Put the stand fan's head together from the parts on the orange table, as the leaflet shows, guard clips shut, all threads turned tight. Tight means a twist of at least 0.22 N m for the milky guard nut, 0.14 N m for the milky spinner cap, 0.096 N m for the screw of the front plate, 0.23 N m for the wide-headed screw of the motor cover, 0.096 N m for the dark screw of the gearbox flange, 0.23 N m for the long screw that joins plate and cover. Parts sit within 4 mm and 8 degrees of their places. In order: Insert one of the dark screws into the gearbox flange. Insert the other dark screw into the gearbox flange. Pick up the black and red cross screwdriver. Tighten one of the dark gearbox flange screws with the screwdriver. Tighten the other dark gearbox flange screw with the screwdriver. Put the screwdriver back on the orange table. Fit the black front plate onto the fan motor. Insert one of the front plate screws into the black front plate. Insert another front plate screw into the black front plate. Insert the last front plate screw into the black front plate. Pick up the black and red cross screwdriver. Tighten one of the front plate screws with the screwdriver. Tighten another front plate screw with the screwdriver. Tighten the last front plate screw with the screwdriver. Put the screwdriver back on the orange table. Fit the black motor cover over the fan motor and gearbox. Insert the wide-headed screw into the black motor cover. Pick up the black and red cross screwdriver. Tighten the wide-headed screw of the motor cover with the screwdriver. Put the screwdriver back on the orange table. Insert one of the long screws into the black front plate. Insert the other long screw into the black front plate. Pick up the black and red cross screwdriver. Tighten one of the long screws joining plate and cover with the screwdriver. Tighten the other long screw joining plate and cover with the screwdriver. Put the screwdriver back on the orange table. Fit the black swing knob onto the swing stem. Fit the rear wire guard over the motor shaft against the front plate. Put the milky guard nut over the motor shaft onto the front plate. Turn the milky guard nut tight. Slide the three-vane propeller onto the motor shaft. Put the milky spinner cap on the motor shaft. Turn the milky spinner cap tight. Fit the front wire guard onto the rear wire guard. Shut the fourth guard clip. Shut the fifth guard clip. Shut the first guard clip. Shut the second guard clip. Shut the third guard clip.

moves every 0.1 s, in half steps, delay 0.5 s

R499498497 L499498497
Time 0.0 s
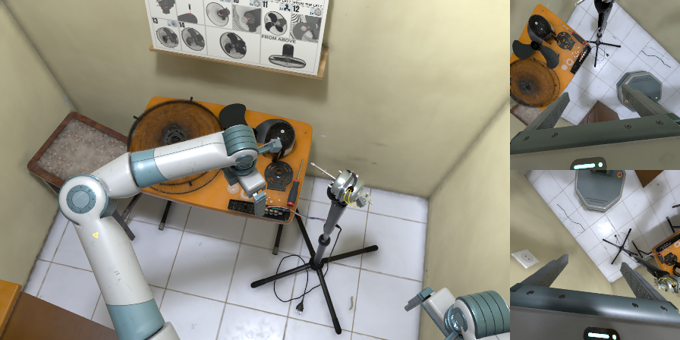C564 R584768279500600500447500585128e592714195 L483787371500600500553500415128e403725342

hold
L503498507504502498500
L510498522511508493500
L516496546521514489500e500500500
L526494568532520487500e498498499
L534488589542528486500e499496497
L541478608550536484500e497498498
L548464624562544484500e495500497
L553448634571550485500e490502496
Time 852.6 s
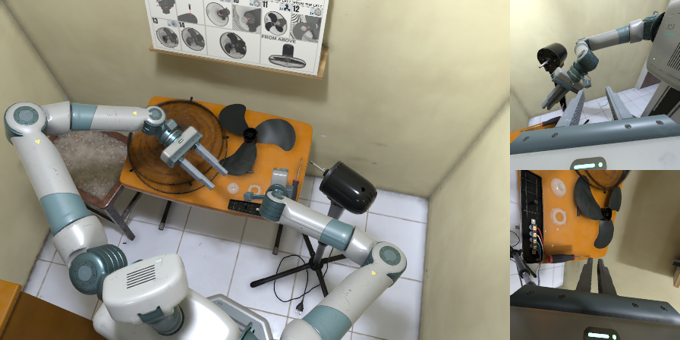C564 R511859421514568572516427566012e574816329 L461816393572533440444477420052e339758409

R518572509495556530500
R522600514493580541500
R524608515492592547500e424578523
R523600517493598550500e431536539
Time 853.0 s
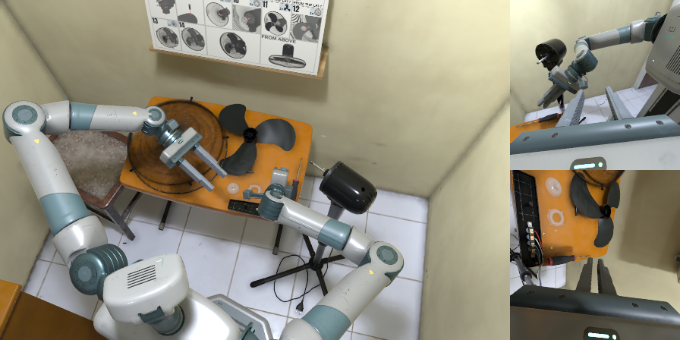C564 R511859421515568572518427566012e573816329 L461816392572535440445476420052e339757409

R522584521492600551500e436512545
R521564527492600551500e441490553
R518550532492602551500e436496550
R515538536493602552500
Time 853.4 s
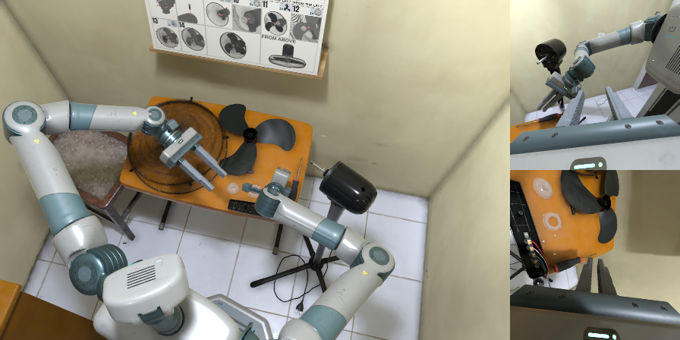C564 R513870423524573564547434558012e564828331 L461816392572535440445476420052e339757409

R512532533493596550500
R508520521495570535500
R505510510497540520500
hold
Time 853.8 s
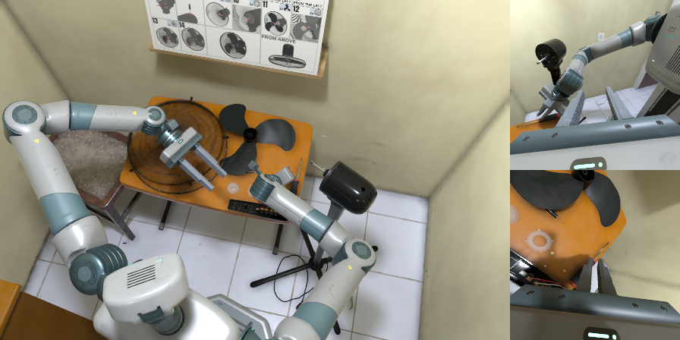C564 R517884427532584544586455523012e555829339 L461816392572535440445476420052e339757409

hold
hold
hold
hold
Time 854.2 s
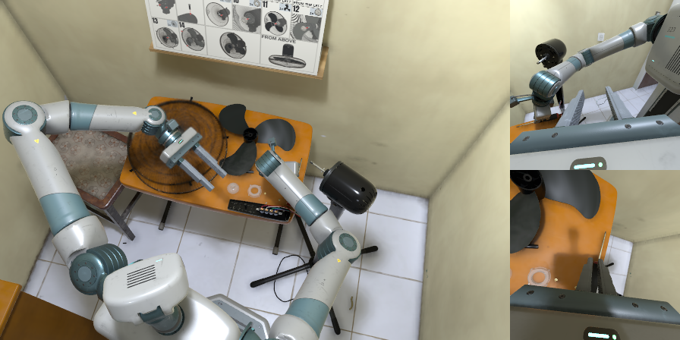C564 R519888433527593526595477480012e546830344 L461816392572535439445476420052e339757409

hold
R501498498
R504498498
hold
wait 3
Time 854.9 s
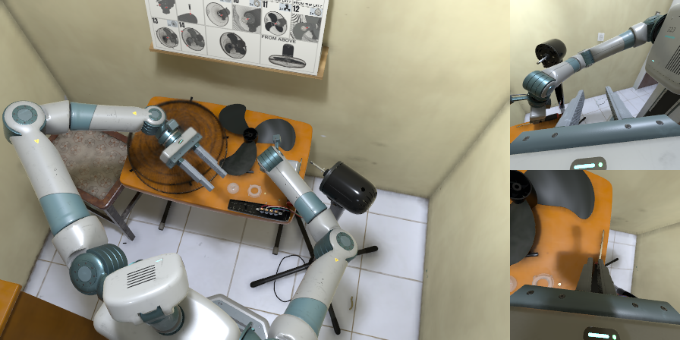C564 R519889433527593525595479476012e546830344 L461816392572535439445476420052e339757409

Re489512498
Re476530492
Re462548488
Re455556486
Re450558485
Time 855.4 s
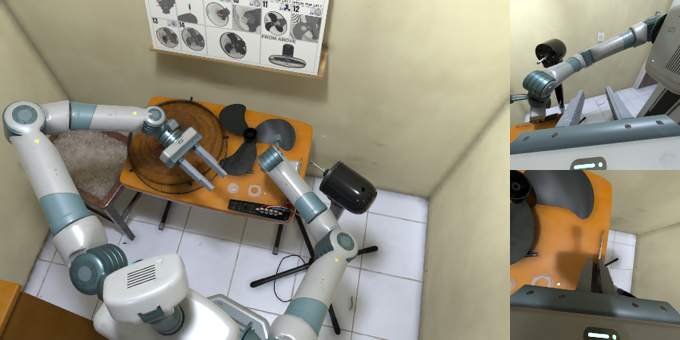C564 R519889433527593525595479476012e546830344 L461816392572535440445476420052e339757409

R501498498e445556487
Re442554487
R502498497e447544490
Re464528494
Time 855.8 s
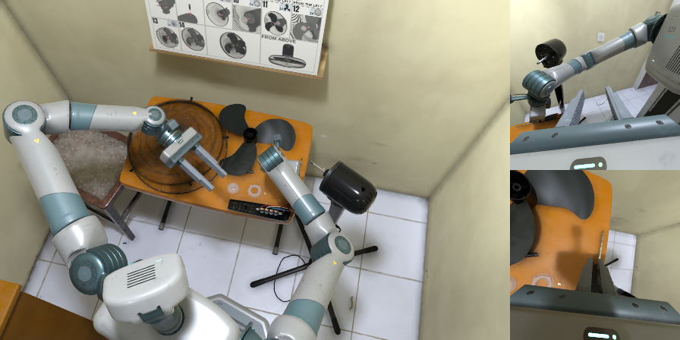C564 R519889433526593525595479476012e542836342 L461816392572534439445476420052e339757409

hold
hold
hold
hold
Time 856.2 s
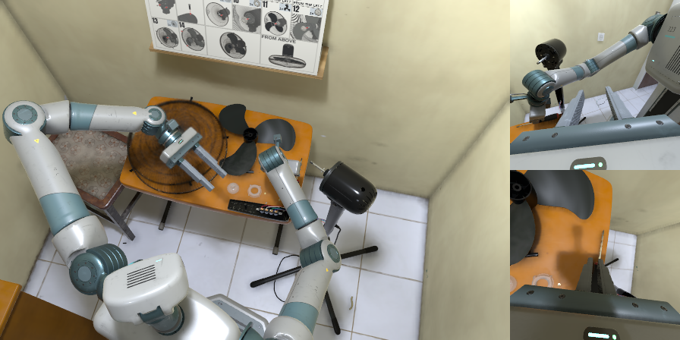C564 R519889433526593525595480476012e534845340 L461816392572535440445476420052e339757409

R511508505e510490504
R521518511e522480507
R531528515e530472509
R532530517e530470509
R525532513e522476509
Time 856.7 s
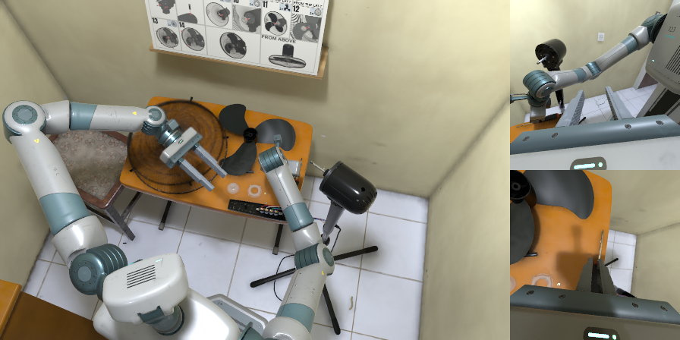C564 R519889433527593525595479476012e532846339 L461816392572535439445476420052e339757409

R520528510502502501500e516480508
R515530507e510486506
R510528506e506488506
hold
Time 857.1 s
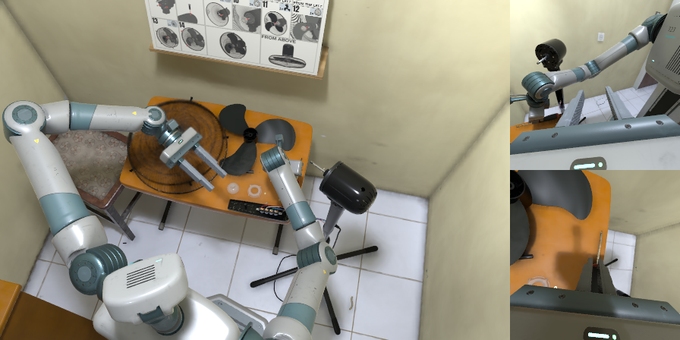C564 R522892435527593525595479476012e536843340 L461816392572535440445476420052e339757409

R504510500
R501502498
hold
hold
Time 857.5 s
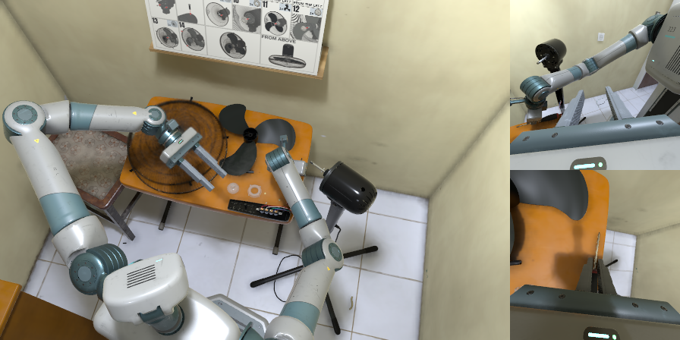C564 R525897437527593525595479475012e538841341 L461816392572535440445476420052e339757409

R501498498500500500488
hold
hold
hold
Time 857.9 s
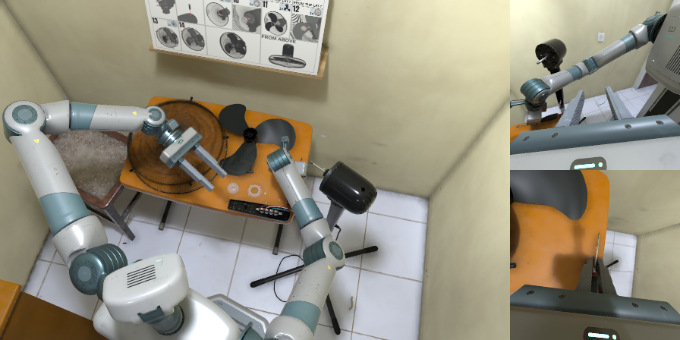C564 R526899437527593525595479475012e539840341 L461816392572535440445476420052e339757409

hold
hold
R497480501497498489500e492478521
R493460503493498477500e485454540
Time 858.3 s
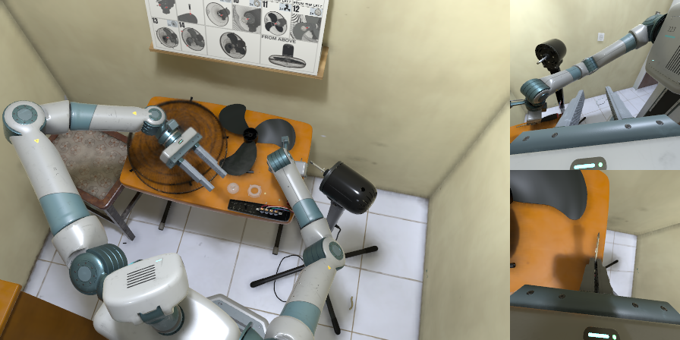C564 R526899437527593525595479475004e538840341 L461816392572535439445476420052e339757409

R479440508493498470500e477430556
R466428509492500471500e470416564
R451424510494500475500e464408565
R444424510494500480500e458404563
R440424510494500482500e449404563
R441428511493500484500e441408557
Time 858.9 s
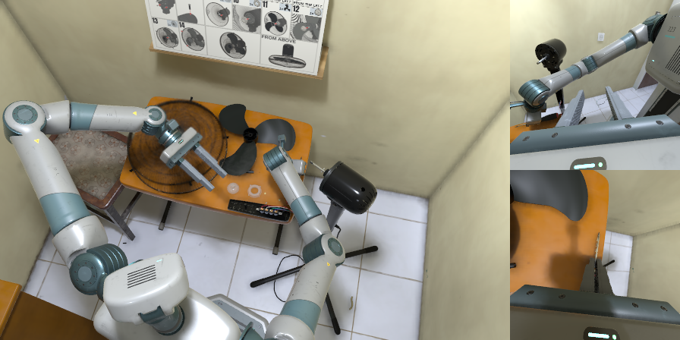C564 R525895438535591523593470476004e537835345 L462816392572535439445476420052e339757409

R455446507496500488500e452434539
R475468503e466462524
hold
hold
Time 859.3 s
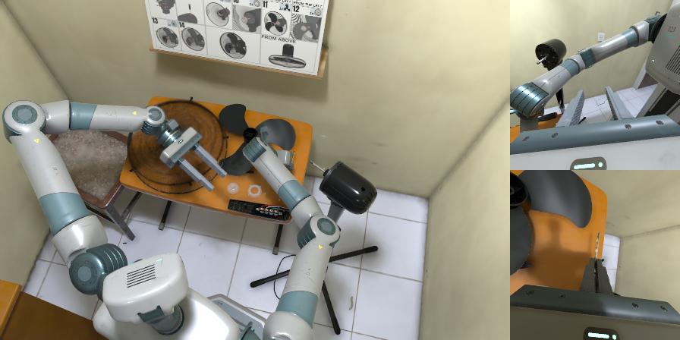C564 R517884440546586520588458478004e532821355 L461816392572535439445476420052e339757409

hold
hold
R501460498476468497500 L509502489e507514507
R503422499451436491500 L518506483e510522511
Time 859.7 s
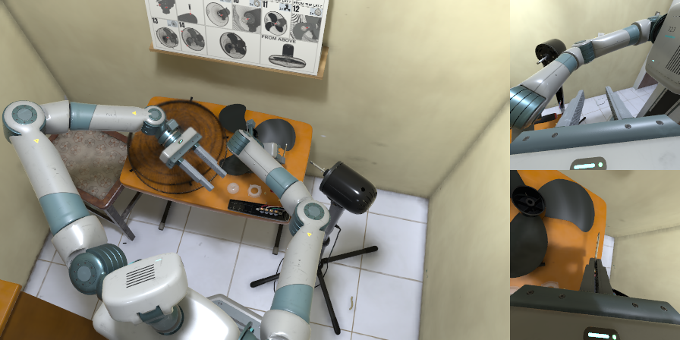C564 R511877441551584519586453478004e527813359 L461816392572534439445476420052e339757409

R505394496434408489500 L525510475e510530514
R504390490428394491500 L526510474
R501396484432386493500 L519508481
R499406476437382496500
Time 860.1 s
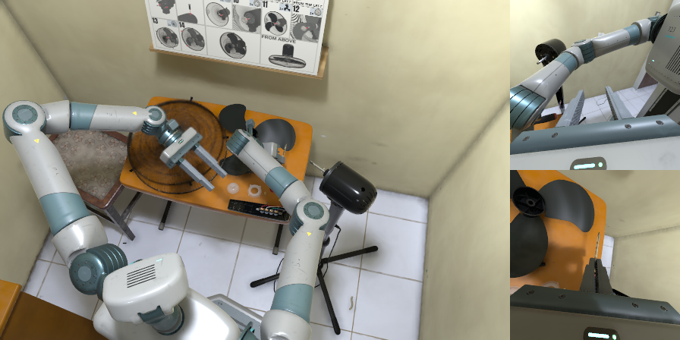C564 R511876441551584518586452482004e527812360 L462816392572535440445476420052e339757409

R496416465442380499500
R496426453446380499500
R492434441449378499500
R490442430452376498500e569456472
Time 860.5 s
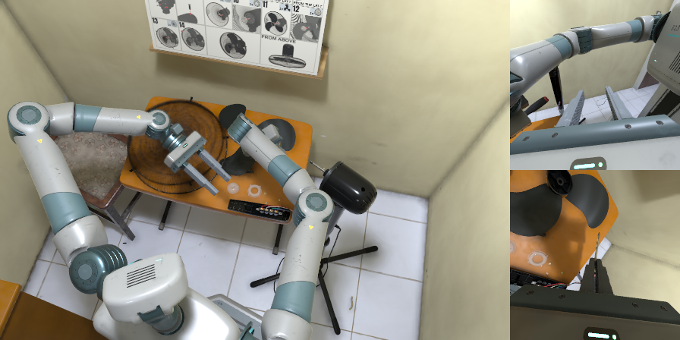C564 R511860441547587514576452545004e530797362 L465818389572535439444476421052e341761411

R485448418455374496500
R483452407457372494500
R479456395460372489500
R473460384461370487500
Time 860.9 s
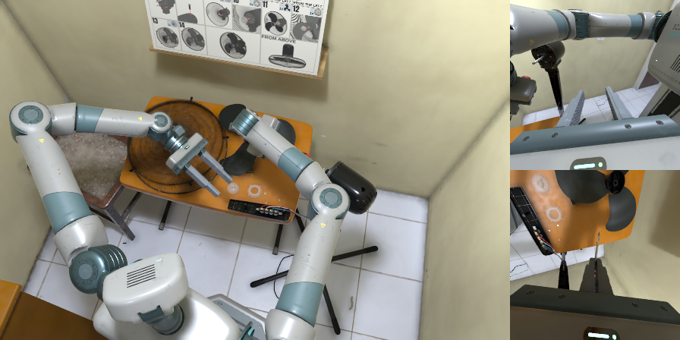C564 R511848435539591515528473592004e540786360 L466818389572535439445476420052e341761411

R470464375463370484500e554436463
R467468368464368482500e546430465
R464472362467368482500e540436466
R461476355467368482500
